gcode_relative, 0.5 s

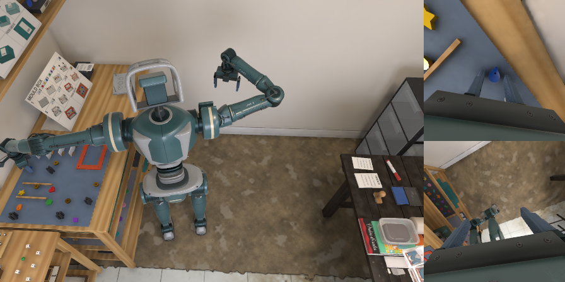R 331 -357 287, 1 1 -100, -39 -92 -1, 110. L 164 776 22, -1 1 -100, 91 42 0, 41. Base. Camera -814 -80 1402, 58 -10 -81, -17 -99 0

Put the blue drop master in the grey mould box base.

T2 G91 G1 X-0.2 Y0.1 Z0.3 A0.0 B0.0 C0.0 S0.6
